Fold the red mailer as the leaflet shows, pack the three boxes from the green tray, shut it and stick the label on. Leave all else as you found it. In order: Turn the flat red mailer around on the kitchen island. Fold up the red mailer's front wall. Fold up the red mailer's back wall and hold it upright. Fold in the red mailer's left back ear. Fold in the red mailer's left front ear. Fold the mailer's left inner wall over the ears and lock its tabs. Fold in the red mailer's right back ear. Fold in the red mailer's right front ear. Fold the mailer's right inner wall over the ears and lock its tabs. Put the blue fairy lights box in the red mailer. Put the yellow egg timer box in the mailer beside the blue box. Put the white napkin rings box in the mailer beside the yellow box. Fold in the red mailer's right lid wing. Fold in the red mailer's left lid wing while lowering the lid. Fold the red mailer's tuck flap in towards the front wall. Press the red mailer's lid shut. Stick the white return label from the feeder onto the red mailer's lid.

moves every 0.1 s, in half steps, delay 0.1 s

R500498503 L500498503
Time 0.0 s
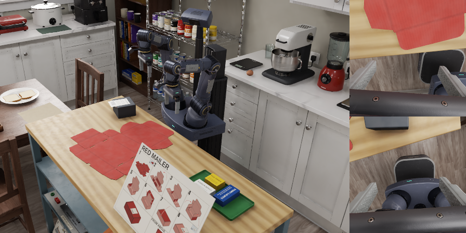C529 R461718777500600500453500588110e488691844 L502734696500600500453500588110e555692751

R500496503 L500496503
R500490503e500490500 L500488503e500490500
R502478504e502478501 L502478504e500478500
R502468504e500466503 L502466504e500466500
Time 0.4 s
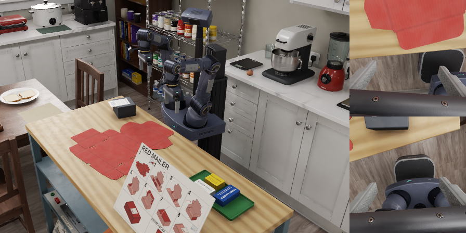C529 R460716777500600500453500588110e488689844 L502732696500600501453500588110e555690751

R500458503e500460500 L500458503e500460500
R500450503e498456496 L500450503e498456499
R500444503e498458493 L502442501e497456497
R500448503e498458496 L502446501e498456499
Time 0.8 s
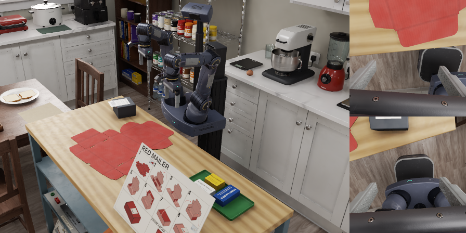C529 R460706778500600500453500588110e487680843 L502722696500600501453500588110e554681751

R500450503e500456497 L500450503e498456499
R502454501e500456500 L502454504e500456500
R503452503e500454500 L500450503e500454500
R502456504e500456500 L500454503e500456500
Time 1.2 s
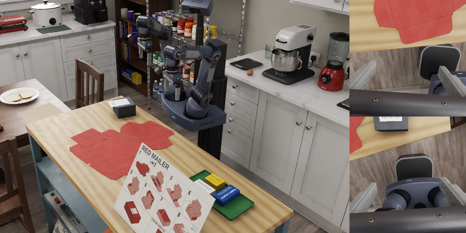C529 R461696777500600500453500588110e487671843 L502712696500600501453500588110e554671751

R500458503e500458500 L500458503e500458500
R500454503e498456499 L500454503e500456500
R500454503e500456500 L502452504e500456500
R500454503e500454500 L502454504e500454500
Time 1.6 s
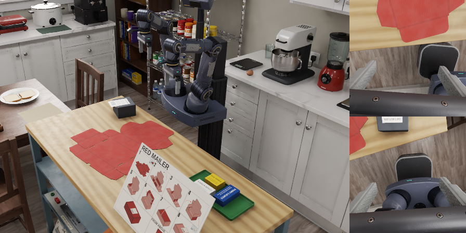C529 R460687777500600500453500588110e487662843 L502703696500600501453500588110e554662751

R502458504e502456501 L502456504e500456500
R502456504e500456500 L500456503e498456499
R500456503e500458500 L500454503e498458499
R500454503e498456499 L500454503e500456500
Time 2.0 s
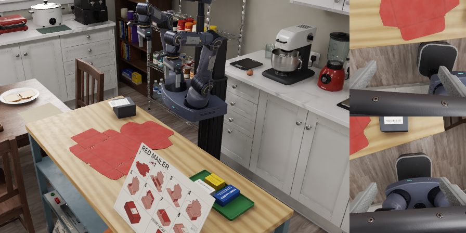C529 R461678777500600500453500588110e487653843 L502694696500600501453500588110e554653751

R500454503e500456500 L502454501e500456500
R502456504e500456500 L500456503e500456500
R502456504e500458500 L500456503e500456500
R502456504e500456500 L502454504e500456500
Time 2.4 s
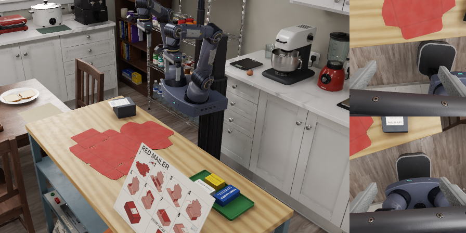C529 R461669777500600500453500588110e487644843 L502685696500600501453500588110e554644751

R500456503e500456500 L502456504e500456500
R500464503e502456504 L502462504e502456501
R500474503e501460506 L500472503e502462501
R502484504e502476504 L500482503e500478500
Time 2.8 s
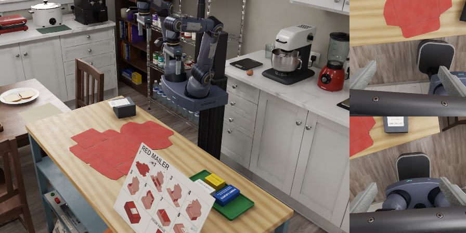C529 R460662777500600500453500588110e488635844 L502678696500600501453500588110e555635751

hold
hold
hold
B501504501
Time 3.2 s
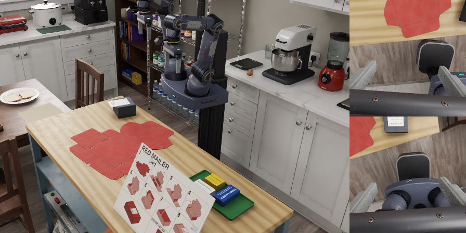C529 R461661777500600500453500588110e488634844 L502677696500600501453500588110e555635751

B502512504
B504522507
B506532511
B508541514
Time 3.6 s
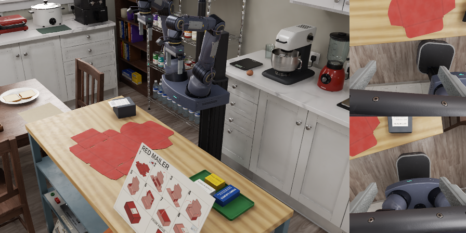C529 R464661769500600500451500587110e490634835 L506677688500600500451500587110e558635744

B509550516
B510556518
B510563521
B511567522
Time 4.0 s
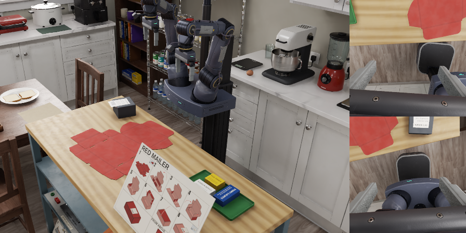C529 R475661743500600500447500585110e497634811 L521677665500600501447500585110e570635724

B512571523
R503498500 B512570523
B512571524
B512569523
